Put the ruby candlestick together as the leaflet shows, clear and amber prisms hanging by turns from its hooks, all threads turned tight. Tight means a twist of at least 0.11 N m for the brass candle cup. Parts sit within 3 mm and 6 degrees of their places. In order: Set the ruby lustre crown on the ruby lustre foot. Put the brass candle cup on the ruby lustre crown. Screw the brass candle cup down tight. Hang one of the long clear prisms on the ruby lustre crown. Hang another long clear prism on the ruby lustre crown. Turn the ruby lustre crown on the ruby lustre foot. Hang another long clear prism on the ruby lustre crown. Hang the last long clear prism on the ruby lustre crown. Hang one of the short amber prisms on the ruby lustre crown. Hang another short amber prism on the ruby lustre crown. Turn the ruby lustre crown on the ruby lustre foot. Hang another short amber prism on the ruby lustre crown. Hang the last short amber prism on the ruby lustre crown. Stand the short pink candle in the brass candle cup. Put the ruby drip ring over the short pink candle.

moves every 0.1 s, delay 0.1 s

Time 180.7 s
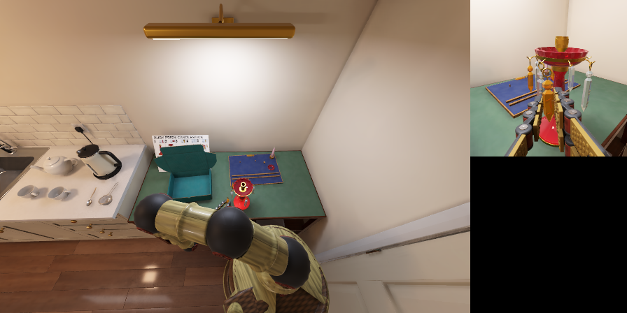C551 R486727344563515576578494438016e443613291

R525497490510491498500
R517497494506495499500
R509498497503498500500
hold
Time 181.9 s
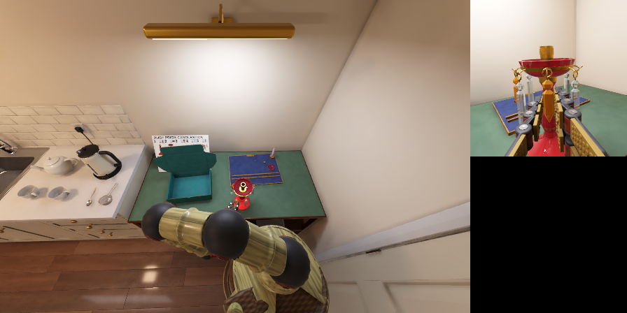C551 R499726344550500586586500450016e443625289

R504501504
R503502503
R502502501
R502501500
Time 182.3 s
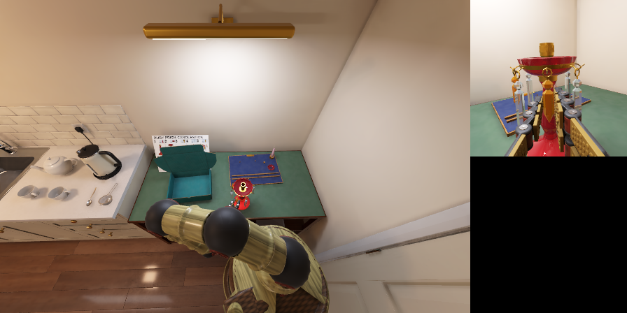C551 R501728346550500586586500450016e444627292

R502500499
hold
hold
hold
R501499500500500500517
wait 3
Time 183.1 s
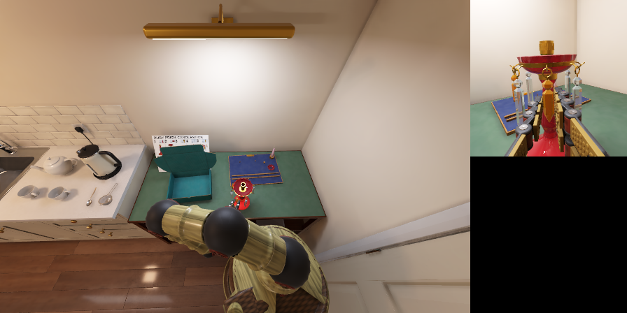C551 R501729346550500586586500450016e444628292

hold
hold
hold
hold
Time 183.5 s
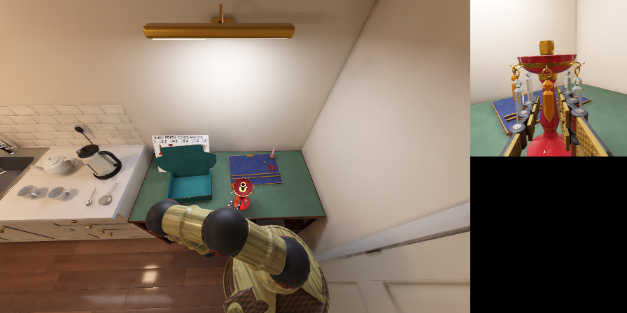C551 R501728346550500586586500450032e444628292

hold
hold
R500498496
R497498493
R493496489500501500500
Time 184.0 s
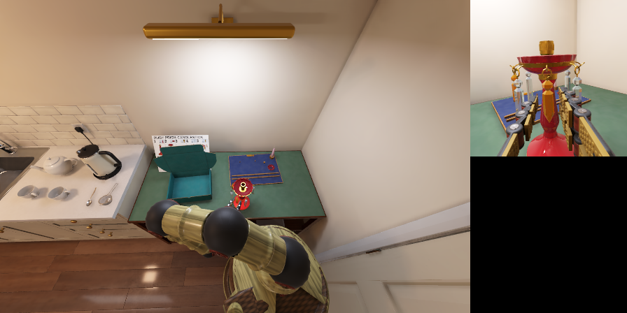C551 R500728345550500586586500450033e444627292

R488493486499503500500
R483486488498508500500
R480479493496513500500
R478472501494517501500
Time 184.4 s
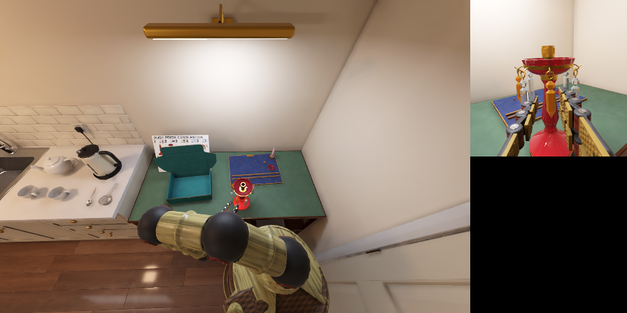C551 R495725341555501584584499445033e442622286

R479468508493520501500
R483467514491522502500
R488468518490523503500
R494471522490522504500
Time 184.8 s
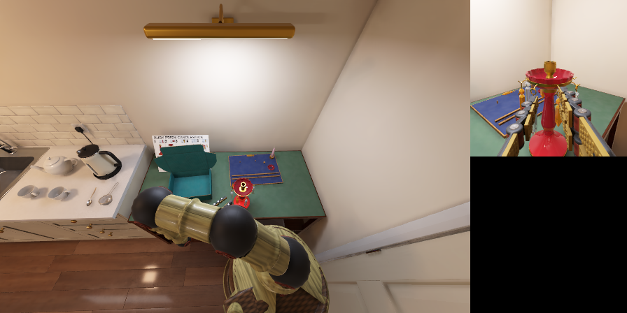C551 R486713343576511565565493425033e446603295

R499474525490521505500
R504478528490520507500
R508481532489520509500
R513485535489519510500
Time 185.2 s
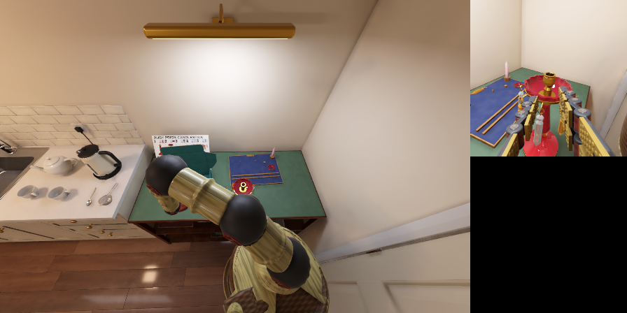C551 R485702354590526535539484410033e457588310

R517488538490518512500
R520492541491516513500
R522496543492515514500
R523500543493513515500
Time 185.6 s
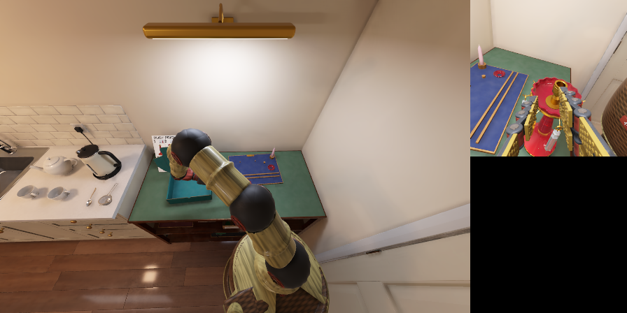C551 R491698370589545504517473405033e472581326

R524503544494511516500
R525506544495510516500
R525509544497509516500
R524511543498508516500
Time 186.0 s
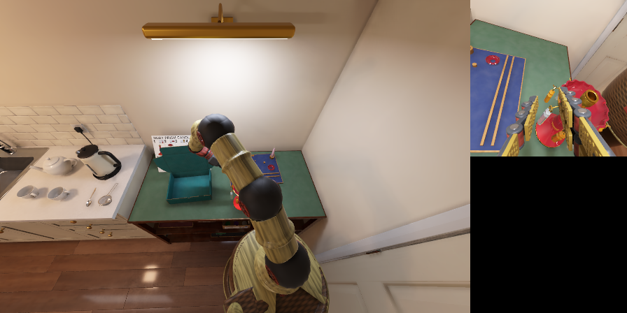C551 R501700389575563482506466406033e488580340

R523514543499507516500
R523516542501506516500
R523518542502505515500
R522520542503504515500
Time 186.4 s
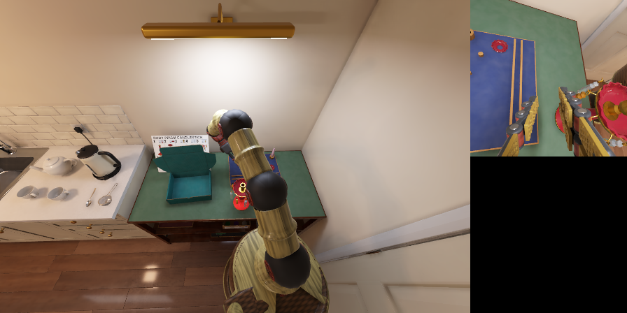C551 R510706408556578473503465406033e502585351

R521522541504504515500
R519524541505504514500
R518526540506503513500
R517528539507502513500
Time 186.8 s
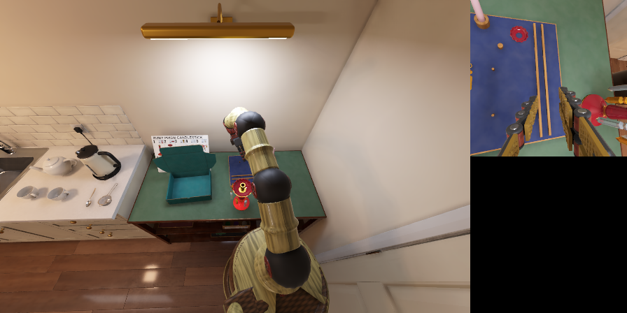C551 R519716426536589473504470405033e514594360

R516528539508502512500
R514530538509502511500
R512531538510501511500
R511533536510501510500
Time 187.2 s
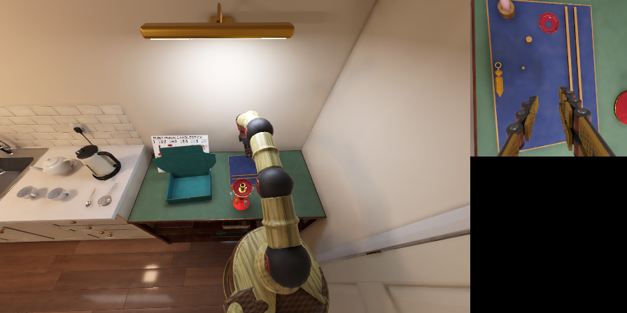C551 R525727442520596479504478403033e524607367

R510533535510501509500
R507531531510501508500
R505526526509501506500
R503518518507500504500
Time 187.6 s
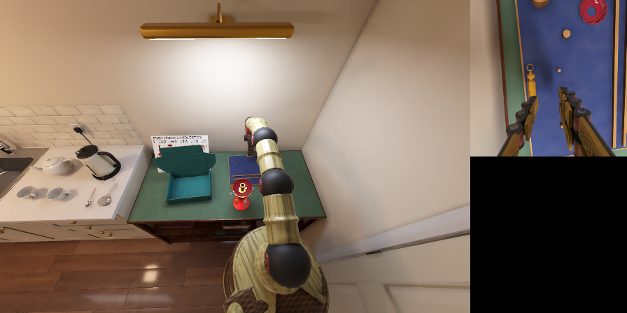C551 R531743460504600493505493400033e532623371

R500511510505500503500
R499504503
hold
R498498498
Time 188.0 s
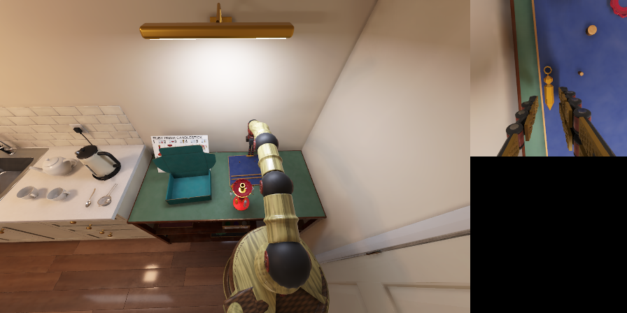C551 R532749466500600499504499400033e534631372

hold
R499499498
R499503498
R499509497500499500500
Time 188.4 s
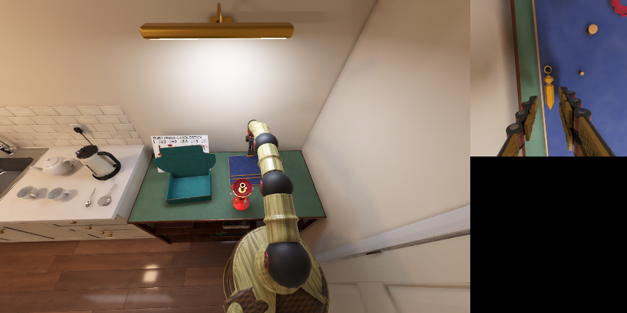C551 R532749466500600500504500400033e534631372

R499515497500498500500
R499518497
R499516497
R499512497
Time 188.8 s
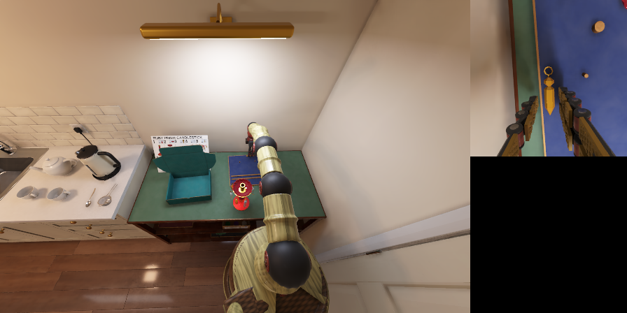C551 R532756466500600499506499400033e534637373

R499507497
R499503497
R500500498
hold
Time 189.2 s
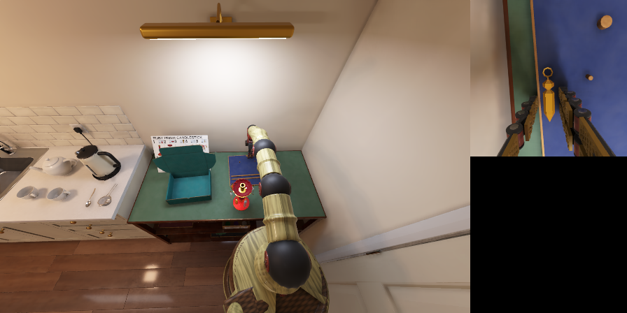C551 R532760466500600500506500400033e534641373

hold
R500500498501500500467
hold
hold
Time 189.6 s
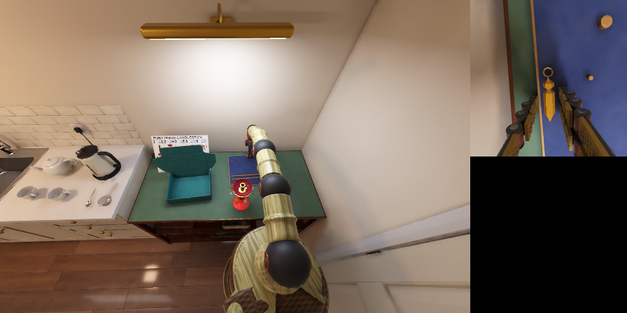C551 R532760466500600500506500400034e534641373

hold
hold
hold
R499499497
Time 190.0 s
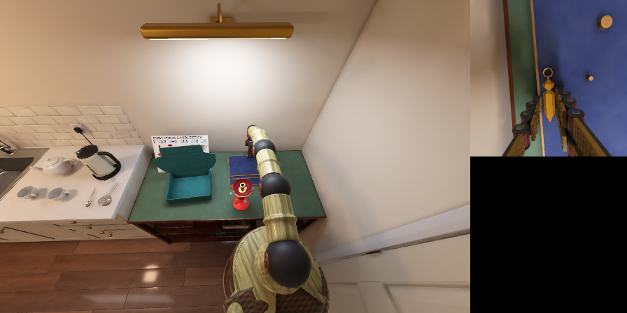C551 R532760466500600500506500400018e534642373

hold
hold
hold
hold
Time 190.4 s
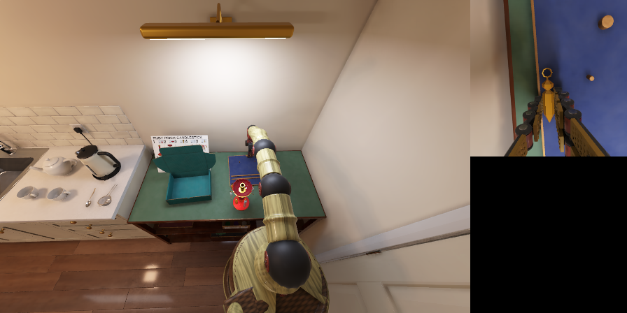C551 R532761466500600500506500400016e534641373

hold
R499495497
R499491496
R501484493500503501500
R502479488499507502500
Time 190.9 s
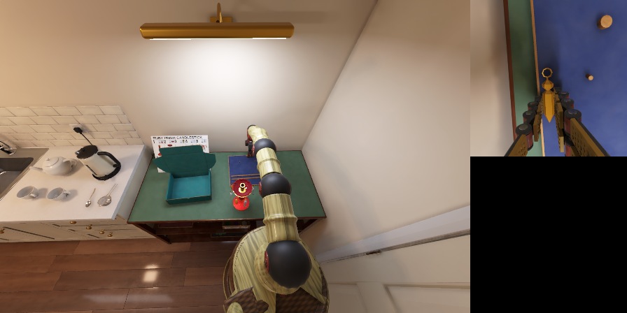C551 R531760466500600500506500400016e534639373

R504476480497514504500
R506477470495521506500
R508480462494528508500
R509482456492532509500
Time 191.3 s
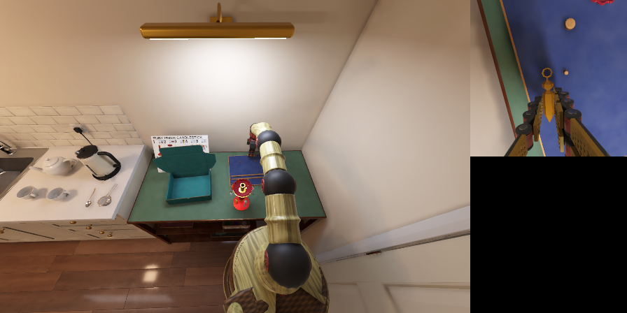C551 R533751458494600498486497401016e537624371

R511484453490534510500
R512485453489534510500
R513487454487534509500
R513488455485534509500
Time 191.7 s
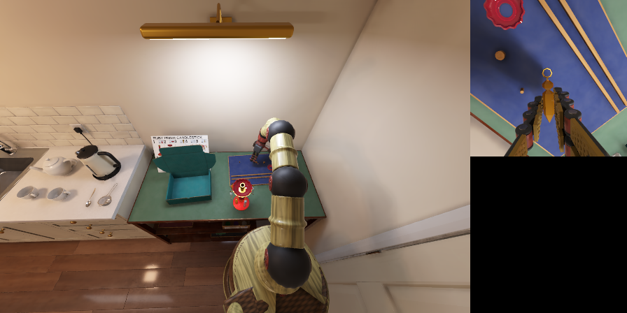C551 R538745439478597493442482420016e546607366

R513489455484533509500
R513489455484532509500
R512489456483531509500
R512490457483530510500
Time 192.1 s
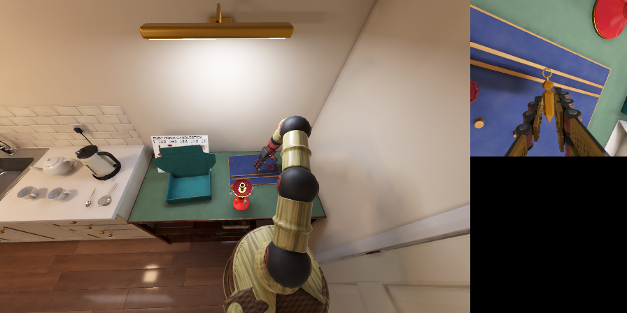C551 R543741420461591489416460463016e556598360

R511491458482529511500
R510492458481529511500
R509492460481528511500
R507492461481526512500
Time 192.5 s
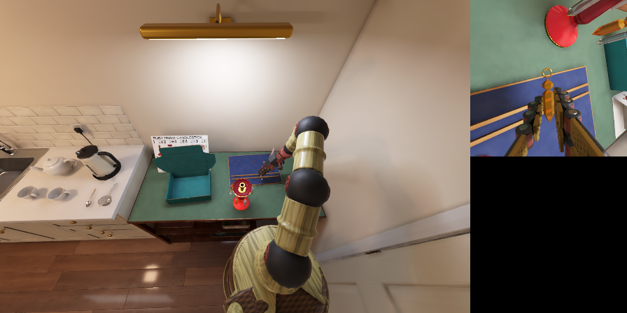C551 R548737403442581488418444514016e568595355

R506492462482525513500
R504493463482524514500
R502493464482524515500
R500493465482523515500
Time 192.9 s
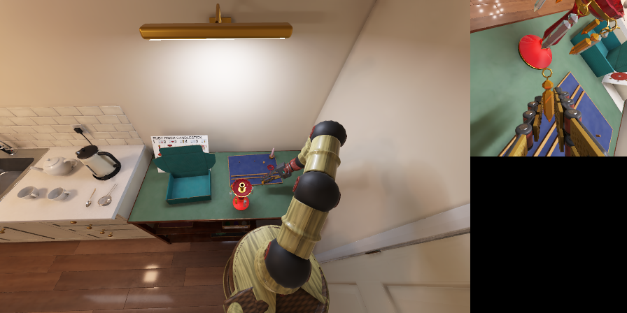C551 R550735387425565494444441557016e581596349

R498493466482522516500
R496493467483521517500
R493493468484520517500
R490493469485519518500
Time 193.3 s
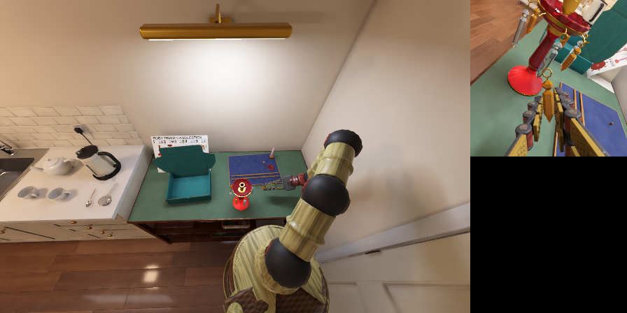C551 R549732373411546508482451585016e593601343

R487493471486519519500
R485493471487519519500
R482492472487518520500
R480492474488517520500
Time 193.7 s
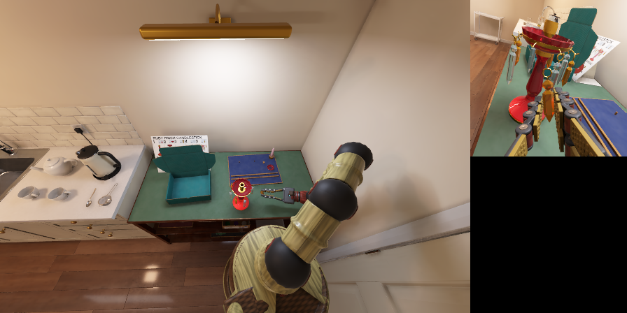C551 R544730360407524527520471594016e604610336

R480493477490515518500
R481494481493512515500
R486495486495509511500
R491496491497506507500
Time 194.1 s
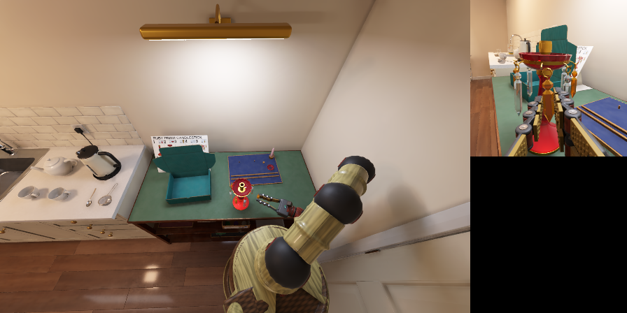C551 R536727351411505546545494589016e610622331

R495497495499502504500
hold
hold
Re507501505
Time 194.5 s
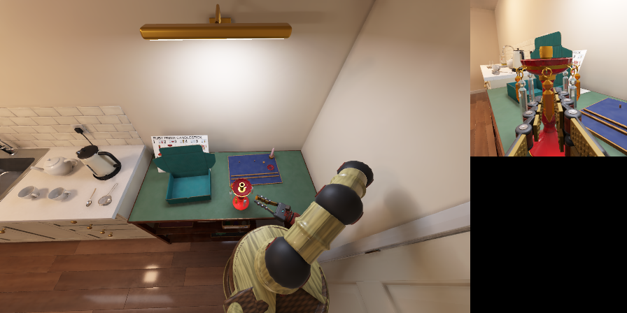C551 R533727349413499550550500587016e611626330

Re507501505
hold
R499499498500500500500
R497499499
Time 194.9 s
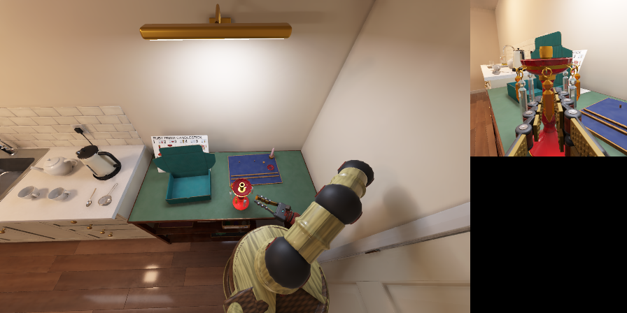C551 R533727349413500550550500587016e612627331

R494498501
R491498502
R489498504
R489499504
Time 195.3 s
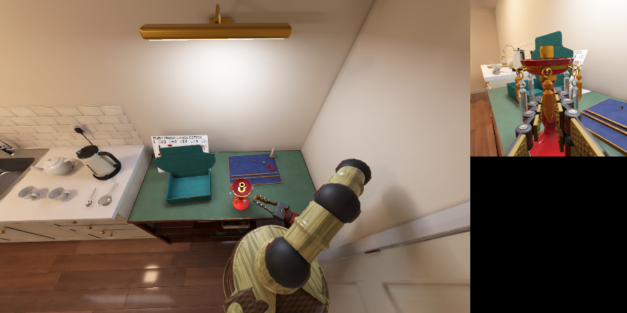C551 R531727350413500550550500587016e610627333

R491500503
R494501501
R496502500
R497502500
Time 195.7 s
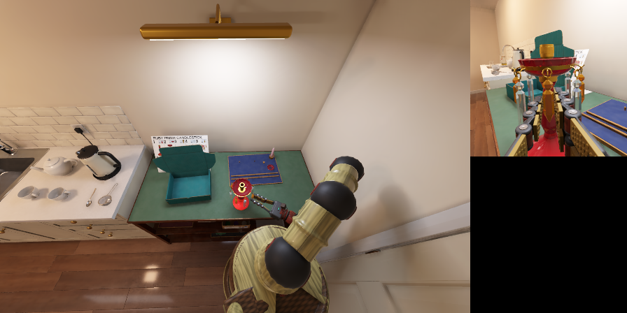C551 R528727352413500550550500587016e607628337

R498502500
hold
hold
hold
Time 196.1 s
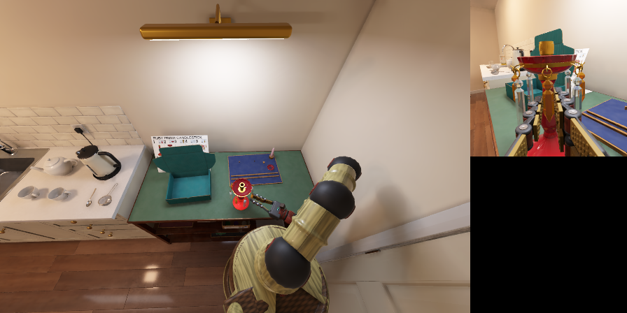C551 R527728352413500550550500587016e606629337

hold
R499499498
R498499497500500500500
hold
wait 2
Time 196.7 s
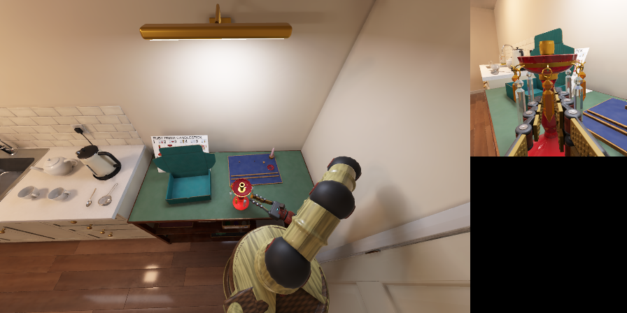C551 R527729352414500550550500586016e606629337

R500499498500500500517
hold
hold
hold
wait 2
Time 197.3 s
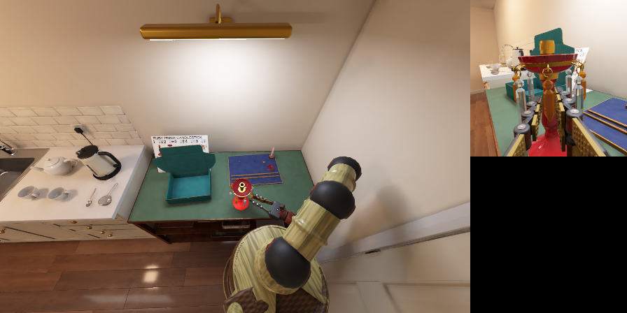C551 R527729352414500550550501586023e606629337

hold
hold
R499498499
hold
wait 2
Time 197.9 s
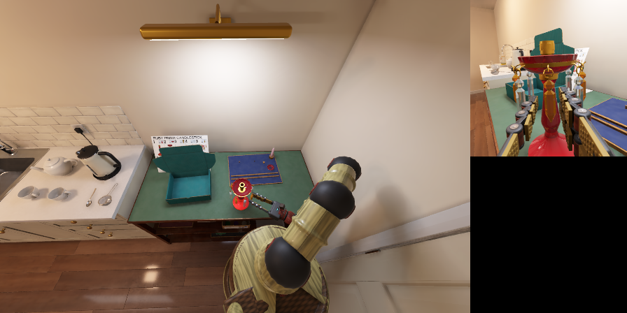C551 R527729352414500550550500586033e606629338

R503499497
R507499495
R513498495500499499500
R518497497500497497500
R525496505499493494500
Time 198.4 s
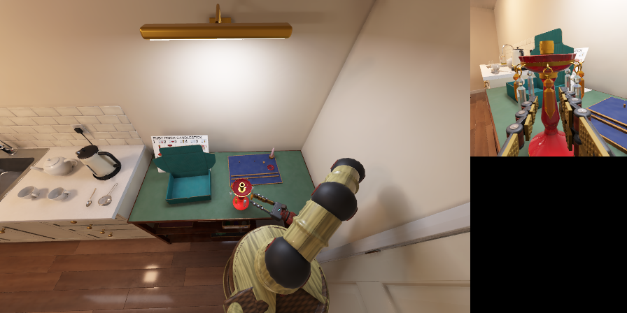C551 R530729351413500550550500587033e609628335

R528496515498489491503
R529494528497485488500
R529493537497483485500
R527492542497483482500
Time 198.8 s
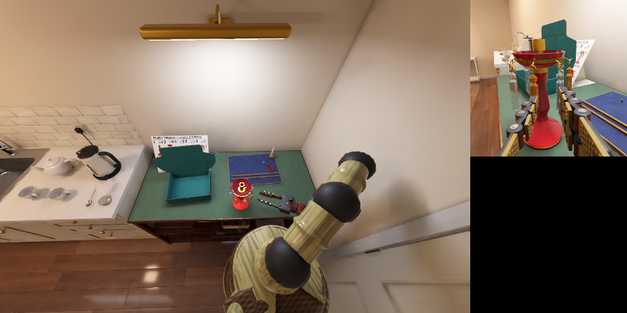C551 R541727358408513536536498593033e608615336

R525491544498483481500
R523490546499484481500
R520491546500485481500
R517491547501486481500
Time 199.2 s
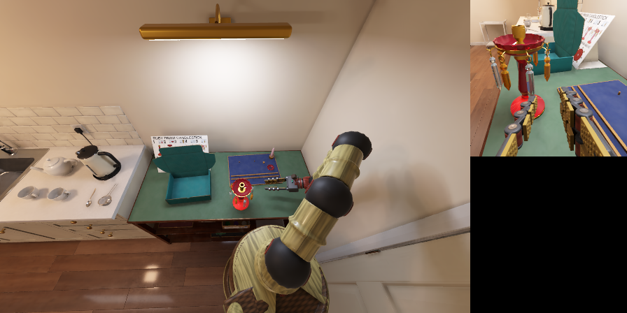C551 R553725376409539512510495599036e596599342

R516491549502487480503
R514491550503488480500
R512492550504489480500
R511493550505489480500
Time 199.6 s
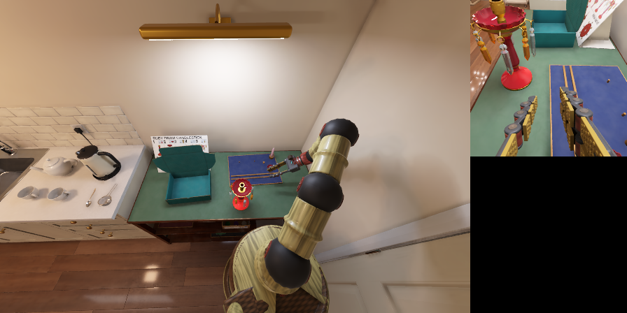C551 R561721398423564495488493599036e584591349

R510494550506489480500
R509495551507490481500
R509497551508490481500
R510499551508490481500
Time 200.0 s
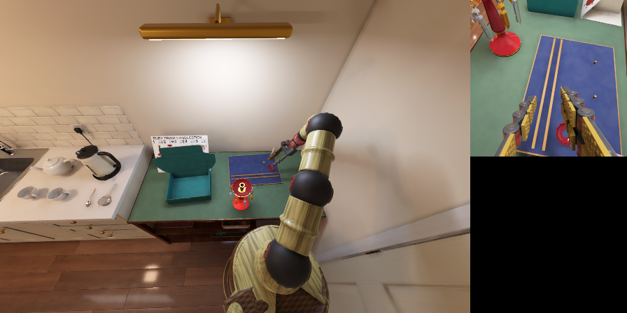C551 R566719420446583490470492595039e574591355

R510502551508490481500
R512505550508490480500
R513508548508491480500
R513510542507492482500
